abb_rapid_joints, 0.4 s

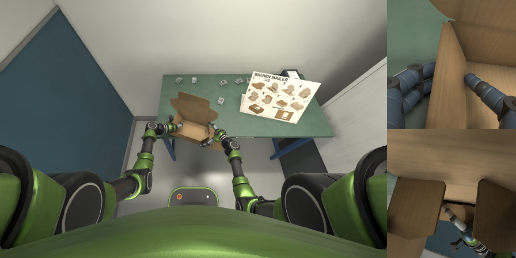R joints 1 -8 77 100 -24 131, 528 -77 35, 39 76 -52, -92 31 -23, 126, tips 0 -90 136, 12 91 135, -12 89 136. L joints 5 9 64 69 -67 20, 627 119 30, 73 -31 -61, -35 -94 6, 31, tips 0 24 145, 12 -24 147, -12 -24 147. Torso joints 745. Base. Head 0 62. Camera 97 0 912, 47 0 -88, 0 -100 0
T_ROB_R: MoveAbsJ [0.7,-7.6,77.2,100.3,-23.5,130.6], vmax, fine, tool0;
T_ROB_R: g_MoveTo 126.1;
T_ROB_R: Set_thumb [0.0,-90.2,136.0];
T_ROB_R: Set_index [11.5,90.9,135.2];
T_ROB_R: Set_middle [-11.5,89.3,136.1];
T_ROB_L: MoveAbsJ [4.6,8.7,63.7,69.2,-67.4,19.6], vmax, fine, tool0;
T_ROB_L: g_MoveTo 31.3;
T_ROB_L: Set_thumb [0.0,24.3,145.2];
T_ROB_L: Set_index [11.5,-23.9,146.6];
T_ROB_L: Set_middle [-11.5,-24.2,147.0];
Set_torso [745.4];
Set_base [0.0,0.0,0.0];
Set_head [0.0,62.0];

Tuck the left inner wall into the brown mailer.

T_ROB_R: MoveAbsJ [0.8,-7.6,77.1,100.8,-23.8,129.8], vmax, fine, tool0;
T_ROB_R: g_MoveTo 125.9;
T_ROB_R: Set_thumb [0.0,-88.0,136.0];
T_ROB_R: Set_index [11.5,88.3,137.0];
T_ROB_R: Set_middle [-11.5,89.2,136.2];
T_ROB_L: MoveAbsJ [5.5,9.0,64.0,68.4,-69.2,19.4], vmax, fine, tool0;
T_ROB_L: g_MoveTo 15.5;
T_ROB_L: Set_thumb [0.0,23.9,145.1];
T_ROB_L: Set_index [11.5,-20.3,145.6];
T_ROB_L: Set_middle [-11.5,-17.8,145.0];
